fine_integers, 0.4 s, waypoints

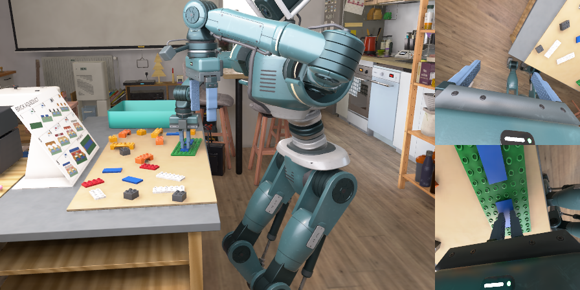R 284 -346 33, 0 0 -100, -91 43 0, 12. L 401 272 302, 1 -1 -100, 0 -100 1, 110. Base. Camera 671 1126 487, -32 -90 -29, -94 34 -2
28405,-34600,3283,16827,-26497,23,1205,40150,27241,30194,31344,13,93,11000,0,0,0

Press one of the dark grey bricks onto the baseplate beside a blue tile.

33759,-19832,6554,15693,-27248,-197,4405,40136,27235,30318,31344,11,96,11000,-15,-5,-3
